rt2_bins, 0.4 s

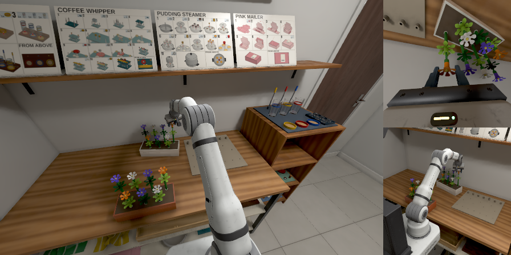R 825 104 249, 47 15 -87, -33 95 -2, 38. Base. Camera 10 131 765, 81 -18 -56, -21 -98 0

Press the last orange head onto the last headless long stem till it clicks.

0 129 128 122 128 128 126 255 128 128 128
